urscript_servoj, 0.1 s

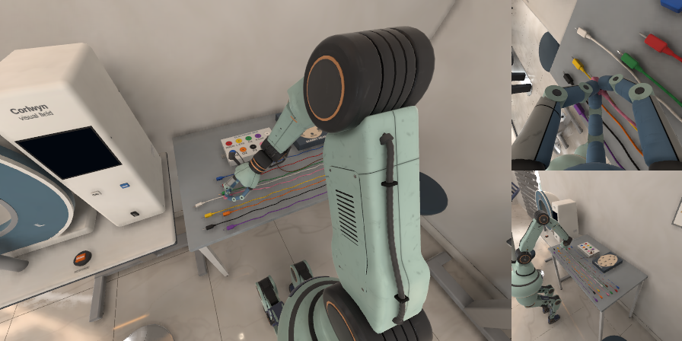R joints 3 22 119 62 53 35, 392 150 59, 0 70 -72, 2 -71 -70, 3, tips 0 -5 144, 11 4 146, -11 4 146. Torso joints 208. Base. Head -22 52. Camera 46 182 629, 57 -23 -79, -37 -93 0
servoj([0.0600, 0.3918, 2.0836, 1.0901, 0.9200, 0.6116])
rq_move(250)
set_thumb([0.000, -0.005, 0.144])
set_index([0.011, 0.004, 0.146])
set_middle([-0.011, 0.004, 0.146])
set_torso([0.208])
set_base([0.000, 0.000, 0.0000])
set_head([-0.3823, 0.9084])

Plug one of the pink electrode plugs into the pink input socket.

servoj([0.0573, 0.3635, 2.0673, 1.0395, 0.9191, 0.6764])
rq_move(251)
set_thumb([0.000, 0.003, 0.140])
set_index([-0.011, -0.003, 0.133])
set_middle([0.011, -0.004, 0.132])
